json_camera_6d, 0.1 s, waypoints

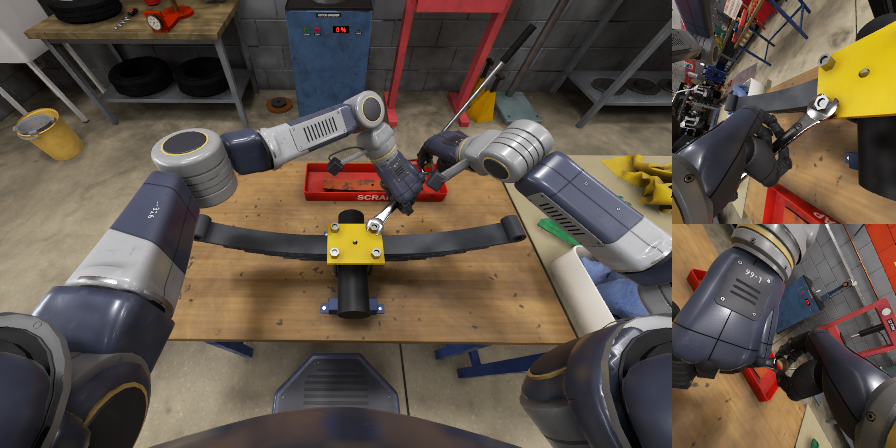R 230 -127 598, 16 32 93, -42 -84 36, 16, tips 15 41 120, 28 74 128, 6 69 128, -10 43 56, -22 42 51. L 153 -45 611, 23 39 89, -61 -66 44, 0, tips 17 -40 106, 20 -51 107, 7 -45 62, -10 -43 55, -22 -42 50. Base. Head 0 56. Camera 644, 0 -55 -83
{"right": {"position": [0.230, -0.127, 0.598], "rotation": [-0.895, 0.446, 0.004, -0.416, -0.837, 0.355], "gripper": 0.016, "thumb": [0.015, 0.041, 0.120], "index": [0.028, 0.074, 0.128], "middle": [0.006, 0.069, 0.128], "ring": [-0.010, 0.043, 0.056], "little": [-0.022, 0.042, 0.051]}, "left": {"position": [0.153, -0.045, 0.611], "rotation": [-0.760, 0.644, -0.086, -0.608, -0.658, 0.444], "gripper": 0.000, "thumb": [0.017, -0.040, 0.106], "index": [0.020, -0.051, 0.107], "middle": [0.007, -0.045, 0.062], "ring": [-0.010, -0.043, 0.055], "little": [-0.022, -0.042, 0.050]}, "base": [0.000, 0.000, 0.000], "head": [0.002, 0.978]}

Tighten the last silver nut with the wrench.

{"right": {"position": [0.232, -0.126, 0.600], "rotation": [-0.883, 0.469, -0.007, -0.440, -0.823, 0.360], "gripper": 0.001, "thumb": [0.019, 0.052, 0.115], "index": [0.022, 0.051, 0.123], "middle": [0.005, 0.054, 0.123], "ring": [-0.010, 0.042, 0.056], "little": [-0.021, 0.041, 0.052]}, "left": {"position": [0.151, -0.046, 0.611], "rotation": [-0.740, 0.665, -0.102, -0.635, -0.640, 0.433], "gripper": 0.000, "thumb": [0.018, -0.041, 0.105], "index": [0.020, -0.050, 0.106], "middle": [0.007, -0.044, 0.067], "ring": [-0.010, -0.042, 0.059], "little": [-0.021, -0.040, 0.053]}, "base": [0.000, 0.000, 0.000], "head": [-0.004, 0.974]}
